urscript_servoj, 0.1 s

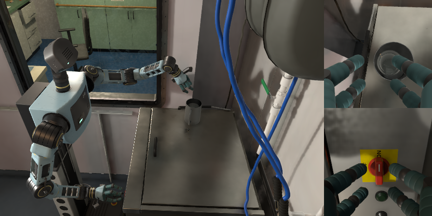R joints -20 19 -50 65 -128 -68 -32, 303 -142 807, 100 9 0, 0 0 -100, 27, tips 19 -22 131, 19 22 131, -19 22 131, -19 -22 131. L joints 55 43 -26 89 33 -95 114, 630 391 1193, 54 24 -81, 23 -96 -13, 35, tips 19 25 131, 19 -26 131, -19 -25 131, -19 25 131. Torso joints 830. Camera 616 -921 2067, -9 78 -62, 99 12 1
servoj([-0.3547, 0.3288, -0.8689, 1.1401, -2.2320, -1.1817, -0.5581]) # right
rq_move(193) # right
set_thumb([0.019, -0.022, 0.131]) # right
set_index([0.019, 0.022, 0.131]) # right
set_middle([-0.019, 0.022, 0.131]) # right
set_ring([-0.019, -0.022, 0.131]) # right
servoj([0.9575, 0.7449, -0.4623, 1.5452, 0.5817, -1.6659, 1.9892]) # left
rq_move(176) # left
set_thumb([0.019, 0.025, 0.131]) # left
set_index([0.019, -0.026, 0.131]) # left
set_middle([-0.019, -0.025, 0.131]) # left
set_ring([-0.019, 0.025, 0.131]) # left
set_torso([0.830])

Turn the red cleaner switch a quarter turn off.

servoj([-0.3114, 0.3082, -0.8591, 1.1195, -2.2175, -1.1503, -0.5616]) # right
rq_move(209) # right
set_thumb([0.019, -0.018, 0.131]) # right
set_index([0.019, 0.018, 0.131]) # right
set_middle([-0.019, 0.018, 0.131]) # right
set_ring([-0.019, -0.018, 0.131]) # right
set_ring([-0.019, 0.026, 0.131]) # left
